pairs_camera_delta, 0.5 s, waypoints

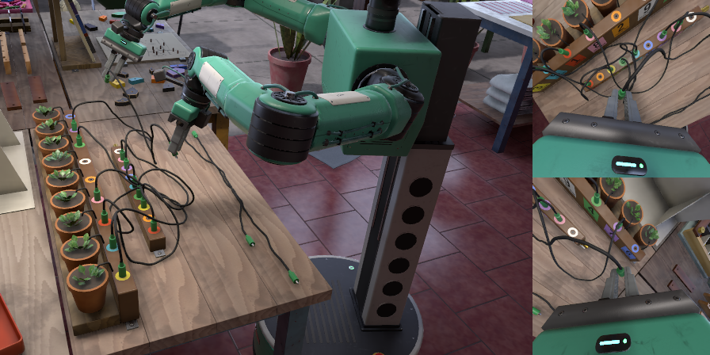R -445 -289 1506, -50 83 24, -86 -49 -13, 12. L -210 -72 1231, -41 80 43, 27 -35 90, 12. Camera 803, 8 -84 -54

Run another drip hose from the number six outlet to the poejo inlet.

R: position x=-86 y=-17 z=+8 rotation rx=-19.5 ry=+8.2 rz=-5.2 grip=-12 | L: position x=-69 y=-20 z=+63 rotation rx=+9.3 ry=-15.1 rz=+9.3 grip=-12
